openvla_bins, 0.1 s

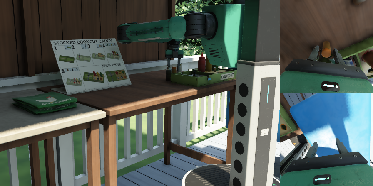R 837 -338 2084, 1 98 21, 84 -12 52, 63. L 217 -155 1997, 0 98 20, 100 -1 7, 50. Base. Camera 1142, 0 -98 -21

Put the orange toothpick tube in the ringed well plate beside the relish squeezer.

128 128 128 128 128 128 147 128 131 129 128 128 128 116 128 128 128
